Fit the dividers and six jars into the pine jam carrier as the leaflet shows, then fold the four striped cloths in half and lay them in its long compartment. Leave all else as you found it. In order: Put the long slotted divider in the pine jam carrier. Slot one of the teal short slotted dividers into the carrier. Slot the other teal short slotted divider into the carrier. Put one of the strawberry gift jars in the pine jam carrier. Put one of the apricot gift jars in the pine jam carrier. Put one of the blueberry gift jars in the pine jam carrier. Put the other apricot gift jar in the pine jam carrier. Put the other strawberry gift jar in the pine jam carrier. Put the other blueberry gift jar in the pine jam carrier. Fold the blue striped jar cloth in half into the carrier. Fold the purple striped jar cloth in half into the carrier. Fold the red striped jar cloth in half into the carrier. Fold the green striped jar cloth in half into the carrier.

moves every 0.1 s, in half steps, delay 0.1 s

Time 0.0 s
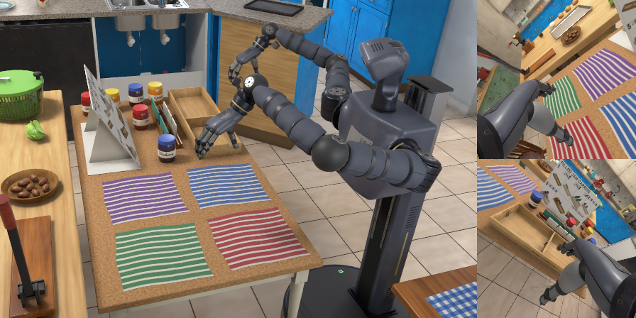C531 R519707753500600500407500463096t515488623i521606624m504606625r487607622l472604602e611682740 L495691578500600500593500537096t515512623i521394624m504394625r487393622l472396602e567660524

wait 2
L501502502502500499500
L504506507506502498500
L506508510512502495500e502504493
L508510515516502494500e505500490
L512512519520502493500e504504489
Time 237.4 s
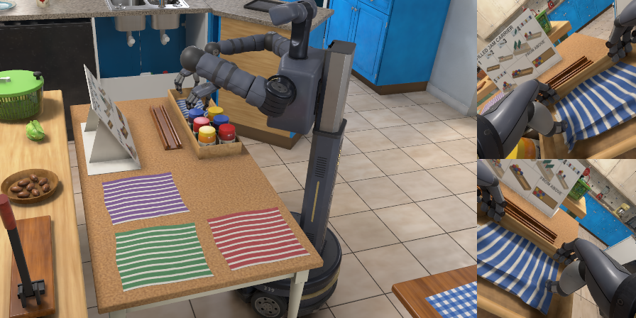C531 R453743792491599487408487464048t515515624i521578625m504579626r487579622l472581610e550695845 L468743750484599505595514529048t515485624i521422625m504421626r487421622l472419610e468665690

R502524499 L500522500
R502516499 L502514499
R500512500 L502514499
R500514500 L500514500
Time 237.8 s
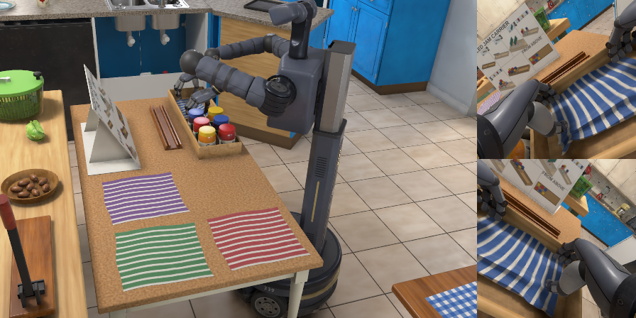C531 R453749792490599487408486463048t515515624i521578625m504579626r487579622l472581610e550697845 L468749750484599504595514529048t515485624i521422625m504421626r487421622l472419610e467669692

R500512500 L500512500
R500508500 L500508500
R502504499
R503502500 L503502500
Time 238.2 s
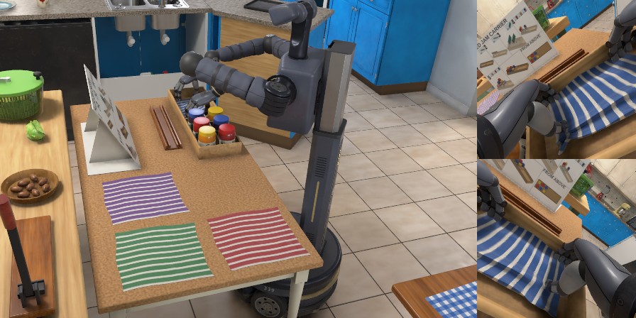C531 R453752792490599487408486463048t515515624i521578625m504579626r487579622l472581610e550698844 L468752750484599504595514529048t515485624i521422625m504421626r487421622l472419610e467671692

R504500502 L504500502
R505498503 L507500502
R507498502 L507500502
R507500502 L507500502
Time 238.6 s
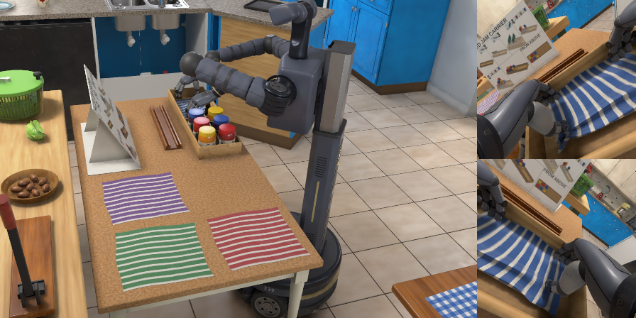C531 R454752792490599487408486464048t515515624i521578625m504579626r487579622l472581610e551698845 L468752750484599504595514529048t515484624i521422625m504421626r487421622l472419610e467671693

R507500502 L507500502
R507500502 L507500502
R507500502 L507500502
R507500502 L507500502
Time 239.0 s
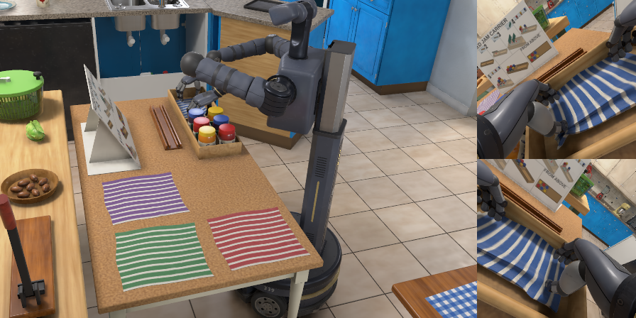C531 R455752793490599487408486463048t515515624i521578625m504579626r487579622l472581610e552698845 L470752751484599504595514529048t515484624i521422625m504421626r487421622l472419610e468671694

R507500502 L507500502
R507500502 L507500502
hold
hold
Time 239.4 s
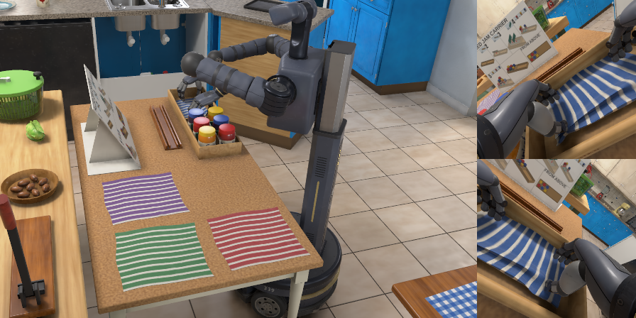C531 R457752793490599487408486464048t515515624i521578625m504579626r487579622l472581610e554698846 L471752751484599504595514529048t515484624i521422625m504421626r487421622l472419610e468671695

hold
L500502500
R500502500
R503502500 L503502500
R506502500 L504502502t500501500e498512501
R507502502 L507502502e496518498
